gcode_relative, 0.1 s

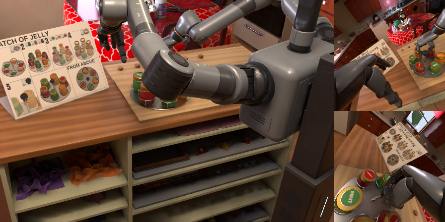R 604 66 148, 2 -1 -100, 72 69 1, 27, tips 17 22 123, 25 65 125, 6 66 124, -14 42 56. L 498 339 318, -3 -17 -98, -98 18 0, 94, tips 17 9 123, 29 -101 125, 6 -103 124, -13 -40 67. Base. Camera -529 983 870, 64 -54 -54, -63 -78 4

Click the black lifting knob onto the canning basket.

T1 G91 G1 X0.0 Y0.0 Z0.0 A0.0 B0.0 C0.0 S12.4
T1 M100 (thumb) 0.2 1.5 -0.6
T1 M100 (index) 0.0 -1.4 -0.5
T1 M100 (middle) 0.0 -1.1 -0.6
T2 G91 G1 X0.0 Y0.0 Z0.0 A0.0 B0.0 C0.0 S94.3
